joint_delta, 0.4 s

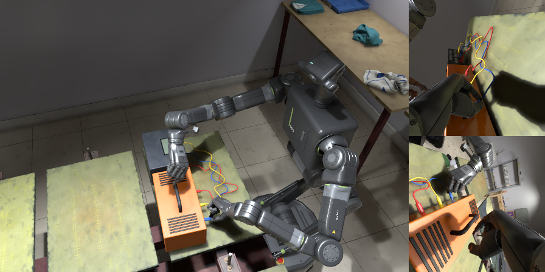R joints 81 -1 -42 51 74 -77 -79, 628 80 206, 50 17 -85, -31 95 1, 17, tips 15 24 124, 15 70 126, 6 43 74, -10 40 66, -21 39 59. L joints 33 47 -26 111 72 -63 -67, 498 201 53, 60 0 -80, 0 100 0, 0, tips 16 -38 124, 16 -55 125, 7 -44 70, -10 -40 62, -21 -40 56. Torso joints 302. Base. Camera 712 875 1286, -17 -66 -73, -97 25 1

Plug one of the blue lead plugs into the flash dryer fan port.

R501498500493501501496499t500500500i501500500m501500500r500500499l500500500 L523487494468506493484500t500492497i501509497m500500496r500500496l500499497 B500500500
